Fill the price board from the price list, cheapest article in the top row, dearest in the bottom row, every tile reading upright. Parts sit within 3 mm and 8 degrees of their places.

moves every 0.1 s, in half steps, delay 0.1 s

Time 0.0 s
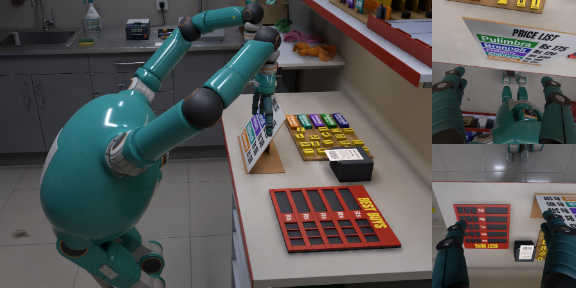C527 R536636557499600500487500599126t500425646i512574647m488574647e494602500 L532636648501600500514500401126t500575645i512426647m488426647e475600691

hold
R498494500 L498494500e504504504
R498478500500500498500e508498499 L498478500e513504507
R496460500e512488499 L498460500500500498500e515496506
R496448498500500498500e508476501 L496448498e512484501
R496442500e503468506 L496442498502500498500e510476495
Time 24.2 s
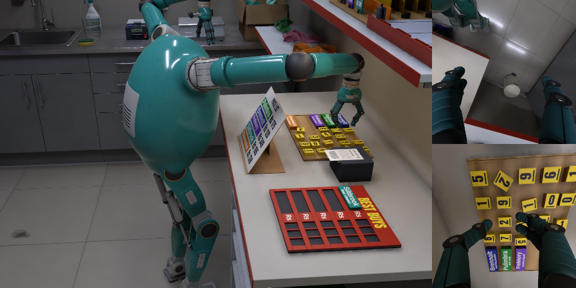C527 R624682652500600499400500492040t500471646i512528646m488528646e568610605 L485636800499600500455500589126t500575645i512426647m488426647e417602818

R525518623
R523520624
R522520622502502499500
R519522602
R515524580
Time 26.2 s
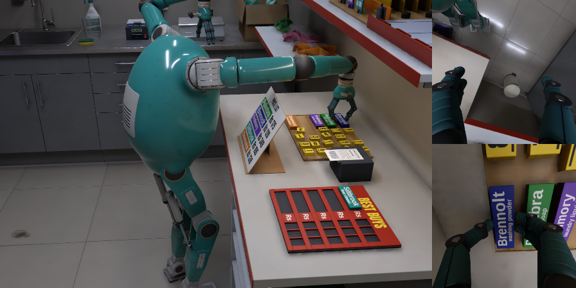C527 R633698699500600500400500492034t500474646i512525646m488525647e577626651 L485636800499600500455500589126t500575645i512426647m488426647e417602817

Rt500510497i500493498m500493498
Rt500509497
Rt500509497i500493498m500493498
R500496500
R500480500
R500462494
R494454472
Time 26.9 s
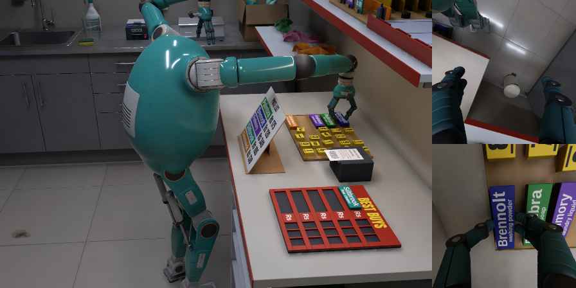C527 R633695699500600500400500492031t500476645i512524646m488525646e577625651 L485636800499600500455500589126t500575645i512426647m488426647e417603818

R485458448
R477462417
R471468393501500497500e486454377
R468474380
R466476374
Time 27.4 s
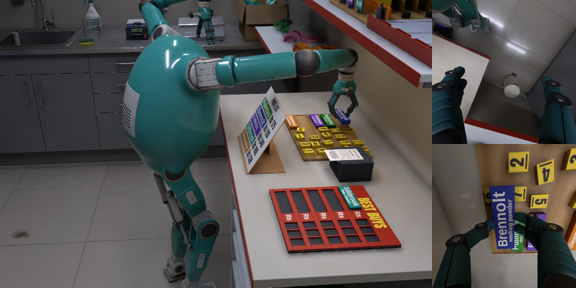C527 R627685678502600501400502492031t500476645i512524646m488525646e576615629 L485636800499600500455500589126t500575645i512426647m488426647e417602817

R466480374500500500500
R466478376
R464480377500500500500
R464480377
R466480376502500499500
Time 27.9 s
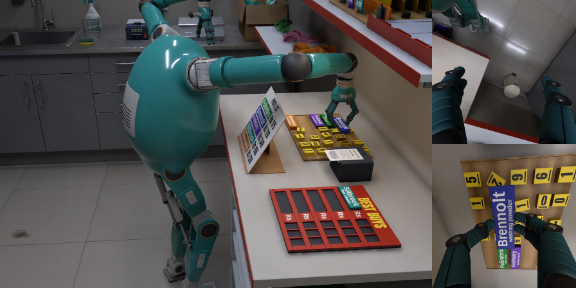C527 R617679645503600501400503492031t500476645i512524646m488525646e563608597 L485636800499600500455500589126t500575645i512426647m488426647e416602817

R466480376
R466488376500500500500
R466494376500500500500
R466498376499500498500
R466500374499500498500
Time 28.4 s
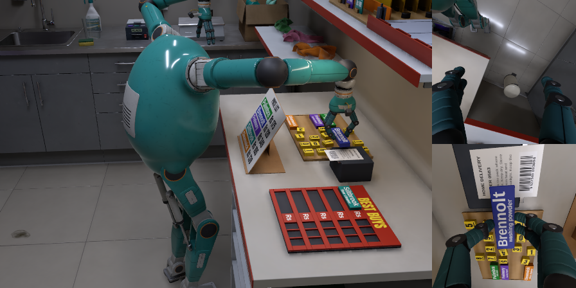C527 R609675614504600503400504492031t500476645i512524646m488525646e542606577 L485636800499600500455500589126t500575645i512426647m488426647e416602817

R466502374
R466502376502500499500e436496471
R466504376e441502475
R469510377499500498500e448502481
R468530382499500498500e463502486
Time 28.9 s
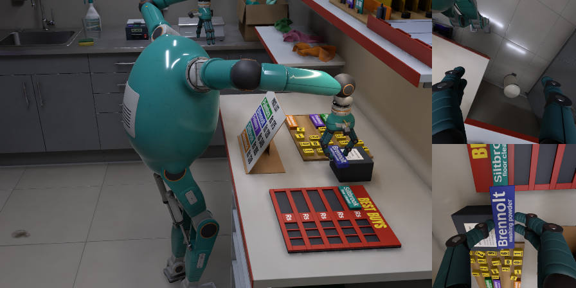C527 R598676577506600503400506492031t500476645i512524646m488525646e523604567 L485636800499600500455500589126t500575645i512426647m488426647e417602817

R470550392
R478556412499500498500
R482554436499500498500
R488540457
R494526472
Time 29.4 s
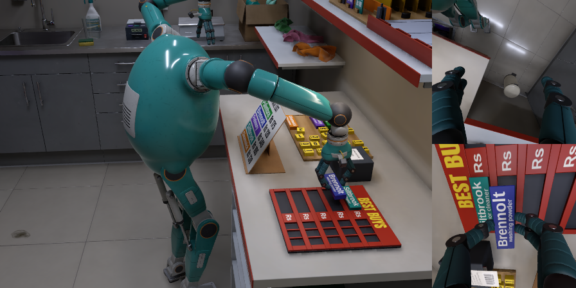C527 R592688554507600504401507492031t500476645i512524646m488525646e519605565 L485636800499600500455500589126t500575645i512426647m488426647e416602817

R497514486
hold
hold
hold
R501510502502502499500
R501520502
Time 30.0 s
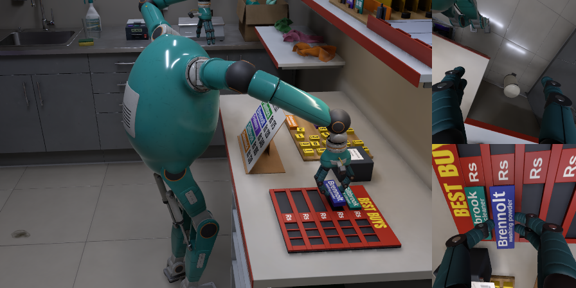C527 R591691550507600503401507492031t500476645i512524646m488525646e520605565 L485636800499600500455500589126t500575645i512426647m488426647e416602817

R501520502500502500500
R500514500
R497508499
R497504497
R499506498495500504500
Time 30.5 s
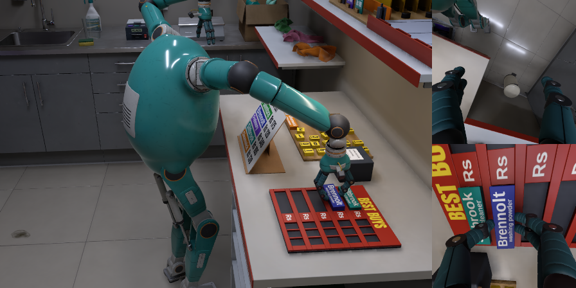C527 R591696550508600504401508493031t500476645i512524646m488525646e521606566 L485636800499600500455500589126t500575645i512426647m488426647e416602817

R503508501492500507500
R503506501494500507500
hold
hold
R500502500t500507498i500495499m500495499
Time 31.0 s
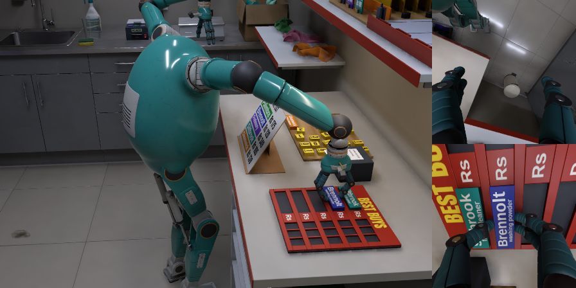C527 R591697550504600500400504493031t500476645i512524646m488525646e524606567 L485636800499600500455500589126t500575645i512426647m488426647e416602817

Rt500502500i500498500m500498500
Rt500499500i500501500m500501500
R500498500t500498500i500502500m500502500
R500484500t500498500i500504500m500504500
R503470503500498500500t500501500i500500499m500500499
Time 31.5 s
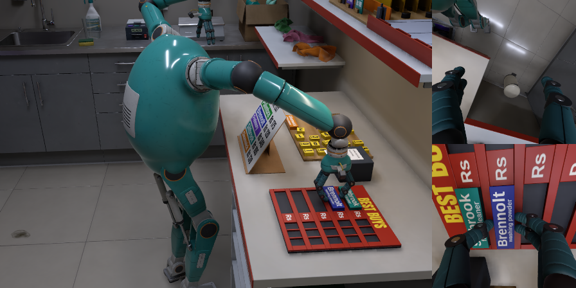C527 R591696550503600500400503493035t500474646i512526646m488526646e524606567 L485636800499600500455500589126t500575645i512426647m488426647e416602817

R520462518500486500500t500500499i500498500m500498500
R544460537500472500500i500498500m500498500
R565454559500460500500t500499500i500499501
R577448576501450502500
R579446586499446503500
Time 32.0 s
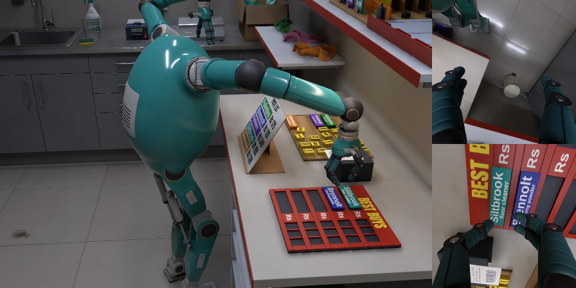C527 R601685560503600501405503470035t500473645i512525646m488525646e527606568 L485636800499600500455500589126t500575645i512426647m488426647e416602817

R580450594498444501500
R576462600500444500500
R572478607500444500500e572502556
R566490614498444501500e572500561
R562496620498444501500e568502566
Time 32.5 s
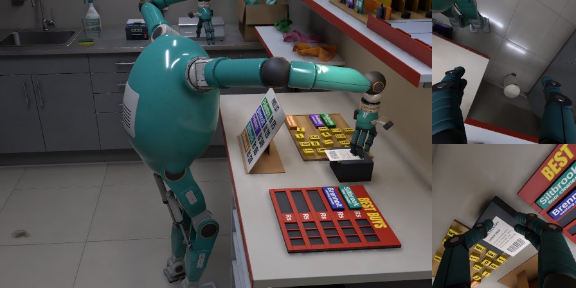C527 R622675587501600502433502426035t500473645i512525647m488525646e546607579 L485636800499600500455500589126t500575645i512426647m488426647e417602817

R554500621500444500500
R546504624500446500500
R537522621498446501500
R531540610499446498500
R520558582499452498500
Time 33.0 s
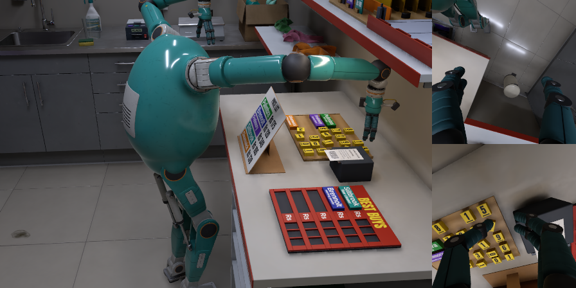C527 R635678620499600501480500402035t500473645i512525647m488525646e563609598 L485636800499600500455500589126t500575645i512426647m488426647e416602817

R510566550499462498500
R505556524500474500500
R502538512500484500500
R502518506502492499500
R501506502
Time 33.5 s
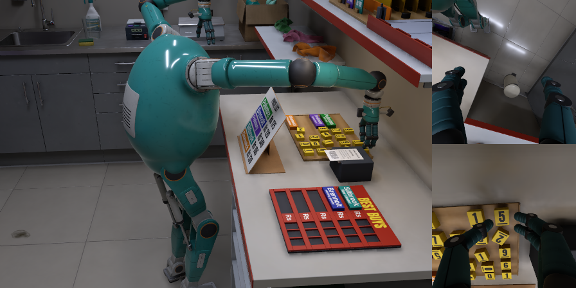C527 R638692630499600500507500400035t500473645i512525647m488525646e569616607 L485636800499600500455500589126t500575645i512426647m488426647e416602817

hold
hold
hold
R497510503
R495520504
R497524503
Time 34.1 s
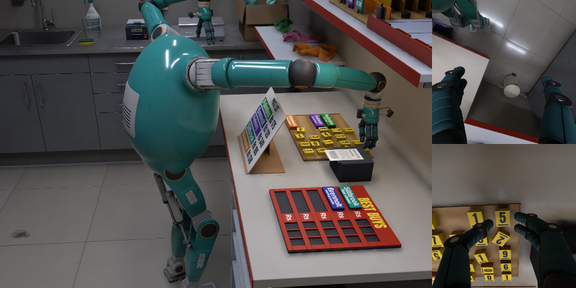C527 R638693630500600501507501400035t500473645i512525647m488525646e569617606 L485636800499600500455500589126t500575645i512426647m488426647e416602817

R500522500499500498500t500504500i500496500m500497501
R500516500t500505500i500495500m500496501
R500508500t500505500i500495500m500496500
Rt500505500i500495500m500494500
R500502500t500501500i500499500m500499500
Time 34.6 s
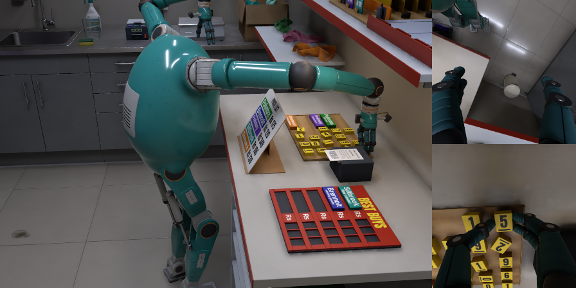C527 R637697630500600500507500400028t500477646i512522647m488522647e570619606 L485636800499600500455500589126t500575645i512426647m488426647e416602817

Rt500504499i500497499m500497499
Rt500507497i500494498m500494498
Rt500509497i500493498m500493498
hold
R500498500t500509497i500493498m500493498
R500484500
R499464498
R494446483500502500500e488466485
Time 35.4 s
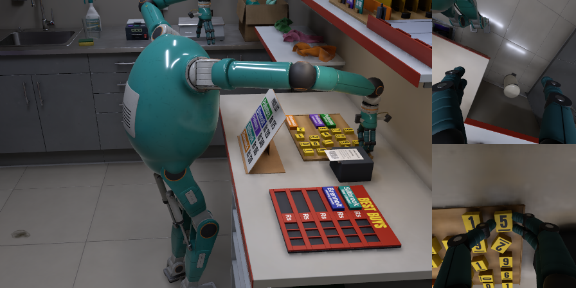C527 R637697630500600500507500400026t500478645i512521647m488521647e569618606 L485636800499600500455500589126t500575645i512426647m488426647e416602817

R486438463498504501500
R477426438497506499500
R469422418497506497500
R461446397497506497500
R456478382497508499500
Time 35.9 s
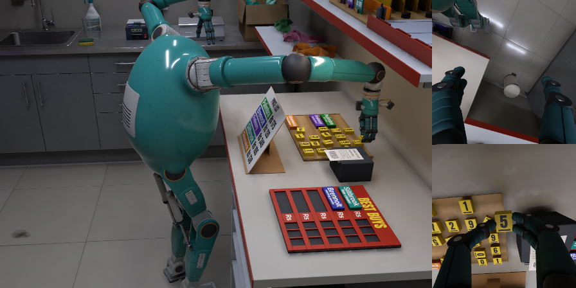C527 R633679618502600499503499400026t500478645i512521647m488521647e562608596 L485636800499600500455500589126t500575645i512426647m488426647e416602817

R455496374497508499500
R455500374497508499500
R453500375496508500500
R453500375496508500500
R453504375497508497500
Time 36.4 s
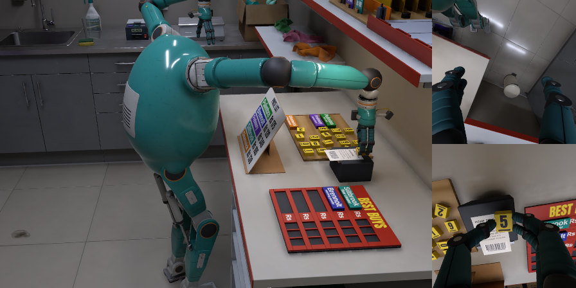C527 R620676584503600496496496400026t500478645i512521647m488521647e545606578 L485636800499600500455500589126t500575645i512426647m488426647e416602817

R455506374497508497500
R455508374497506499500
R454508378496506500500
R460506393495506498500
R468504416497506497500
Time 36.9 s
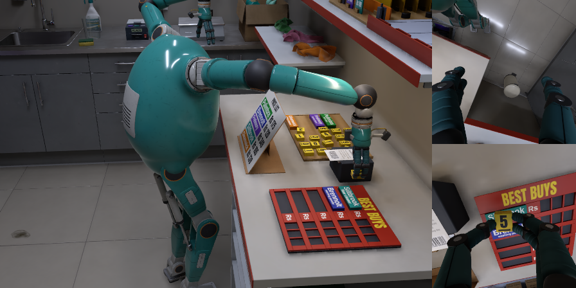C527 R607677550504600492489493401026t500478645i512521647m488521647e533606571 L485636800499600500455500589126t500575645i512426647m488426647e416602817

R480504441
R488502462498502501500
R493502481498502501500
R498500494
hold
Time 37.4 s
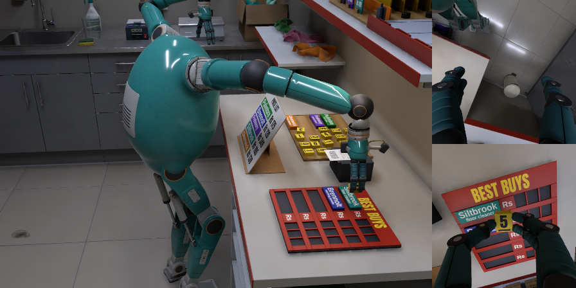C527 R601678535505599490486491401026t500478645i512521647m488521647e531606570 L485636800499600500455500589126t500575645i512426647m488426647e416602817

hold
hold
B496497502
B489491506
B482485511
R495502493502500499500 B475479515
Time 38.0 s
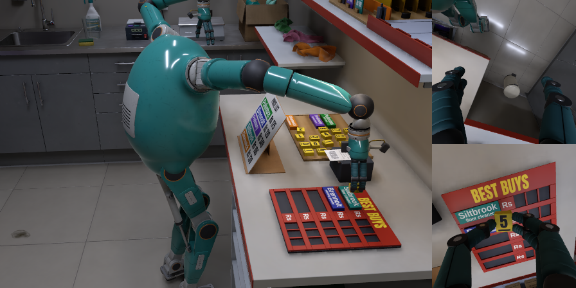C527 R602677536505599490486491401026t500478645i512521647m488521647e531606568 L484636800499600499455500589126t500575645i512426647m488426647e414602815

B469474518
B465470520
B461467523
B459465524
B458464525
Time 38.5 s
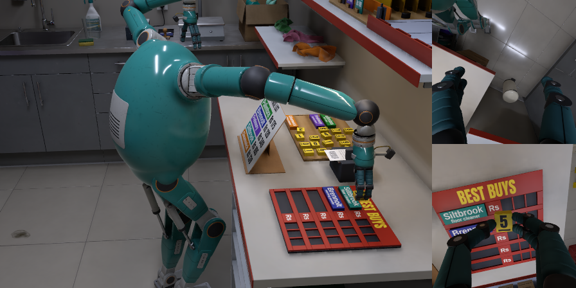C527 R603677524506599491494491401026t500478645i512521647m488521647e530606552 L466636779499600499449500586126t500575645i512426647m488426647e397602791

B458464525
B459465524
B462468522
B467472520
B472476517
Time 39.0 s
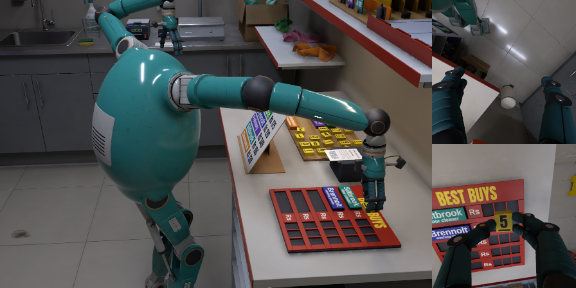C527 R606678510507599492503492400026t500478645i512521647m488521647e531606532 L446636751500600500441500581126t500575645i512426647m488426647e376602757

B478481513
B484487509
B492493505
hold
hold
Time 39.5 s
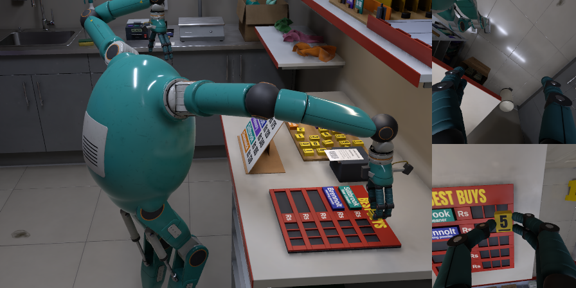C527 R608678504507599492507492401026t500478645i512521647m488521647e532606522 L438636737500600500437500578126t500575645i512426647m488426647e368602740

hold
hold
R499500496
hold
hold
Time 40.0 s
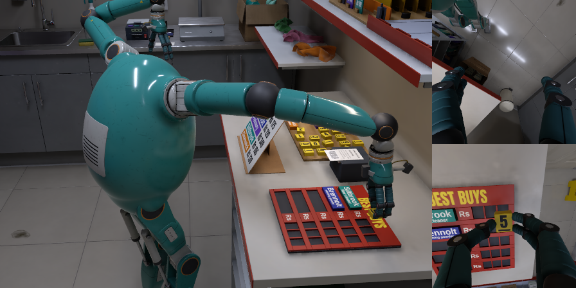C527 R608677504507599492507492401026t500478645i512521647m488521647e532606522 L438636738500600500437500578126t500575645i512426647m488426647e368602740

hold
hold
hold
R500516498
R498534498
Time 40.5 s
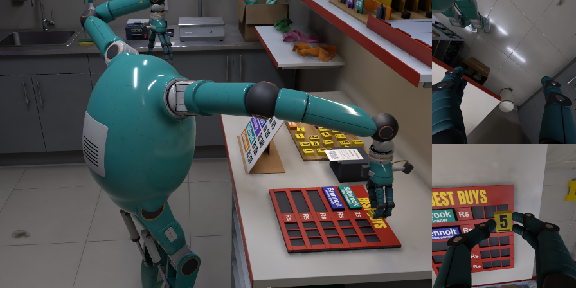C527 R608678504507599492507492401026t500478645i512521647m488521647e532606522 L438636738499600500437500578126t500575645i512426647m488426647e368602740

R497550496
R497558496
R497548496
R498532498
R498516498
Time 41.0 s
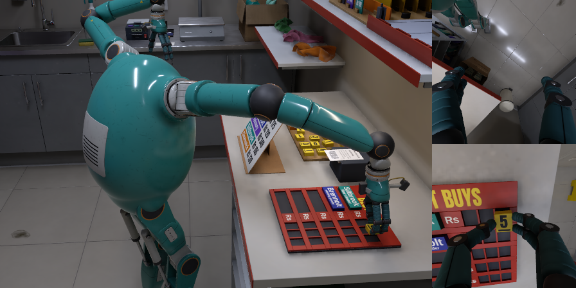C527 R608690503507599492507491401026t500478645i512521647m488521647e535608524 L438636738499600500437500578126t500575645i512426647m488426647e368602740

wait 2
R500500500
R500502500
R500508500500504498500
R500514502497506496500
R500516500
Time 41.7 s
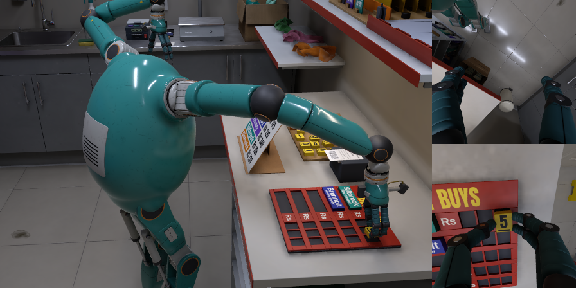C527 R608692503508599492506491401026t500478645i512521647m488521647e535608524 L438636738499600500437500578126t500575645i512426647m488426647e368602740

R500512500
R498508502502500500500
R496506503504500501500
R500506498508500511500
R503508495512500516500
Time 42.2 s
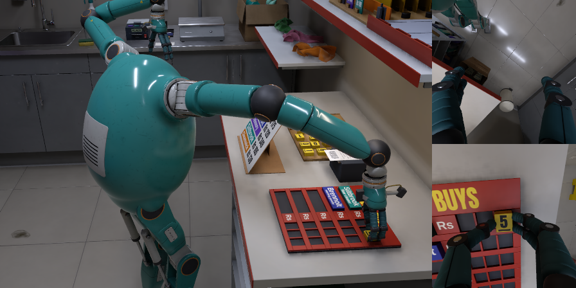C527 R607695503508599492504492400026t500478645i512521647m488521647e535609524 L438636738499600500437500578126t500575645i512426647m488426647e368602740

R504508497510500513500
hold
hold
hold
R500502500t500506498i500494498m500495498
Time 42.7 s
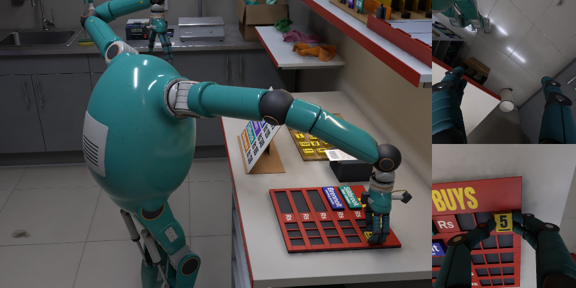C527 R608696503500600498505498400025t500478645i512521647m488521647e541613529 L438636738499600500437500578126t500575645i512426647m488426647e368602740

Rt500502500i500498500m500498500
Rt500499500i500501500m500501500
R500496500t500498500i500503500m500502500
R500484500t500497500i500504500m500504500
R499470504
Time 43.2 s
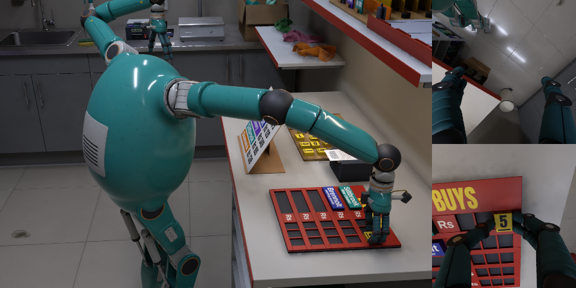C527 R608696503500600498505498400029t500476646i512522647m488522647e542613529 L438636738499600500437500578126t500575645i512426647m488426647e368602740

R494464529500508500500
R490464556500516500500
R486468587500524500500i500501500
R482472610500530500500
R479476622500534500500
